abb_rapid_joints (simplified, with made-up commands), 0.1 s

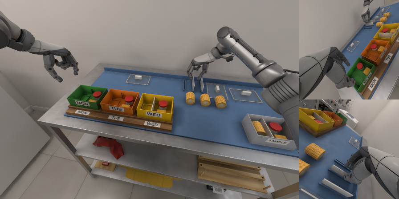R joints 70 45 -41 57 103 -82 -56, 780 -264 80, 1 5 -100, 21 98 5, 20, tips 15 32 135, 26 68 135, 7 69 135, -11 43 71. L joints 84 94 -69 123 99 -54 16, 585 325 214, 0 0 -100, -82 58 0, 28, tips 14 -20 134, 16 -82 135, 7 -47 80, -11 -44 71. Torso joints 632. Base. Head 0 42. Camera 140 1 487, 74 0 -67, 0 -100 0
T_ROB_R: MoveAbsJ [70.4,45.1,-41.3,57.0,102.7,-82.4,-56.1], v10, fine, tool0;
T_ROB_R: g_MoveTo 20.1;
T_ROB_R: Set_thumb [15.5,32.2,134.6];
T_ROB_R: Set_index [26.1,68.2,135.2];
T_ROB_R: Set_middle [6.5,68.8,135.2];
T_ROB_R: Set_ring [-10.8,43.1,71.3];
T_ROB_L: MoveAbsJ [83.7,93.8,-68.9,122.6,99.2,-54.3,15.7], v10, fine, tool0;
T_ROB_L: g_MoveTo 28.3;
T_ROB_L: Set_thumb [13.6,-20.1,133.7];
T_ROB_L: Set_index [16.4,-82.0,135.3];
T_ROB_L: Set_middle [7.1,-47.1,80.2];
T_ROB_L: Set_ring [-10.9,-43.6,71.1];
Set_torso [632.2];
Set_base [0.0,0.0,0.0];
Set_head [-0.1,41.9];

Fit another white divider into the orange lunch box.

T_ROB_R: MoveAbsJ [70.2,45.2,-41.4,57.2,102.6,-82.3,-56.0], v20, fine, tool0;
T_ROB_R: Set_thumb [16.0,32.1,134.6];
T_ROB_R: Set_index [26.0,68.2,135.2];
T_ROB_R: Set_middle [6.5,68.9,135.2];
T_ROB_R: Set_ring [-10.7,43.0,71.2];
T_ROB_L: g_MoveTo 28.2;
T_ROB_L: Set_thumb [13.9,-20.0,133.8];
T_ROB_L: Set_index [16.4,-81.5,135.3];
T_ROB_L: Set_middle [7.1,-47.2,79.5];
T_ROB_L: Set_ring [-10.9,-43.5,71.2];
Set_base [0.1,0.1,0.0];
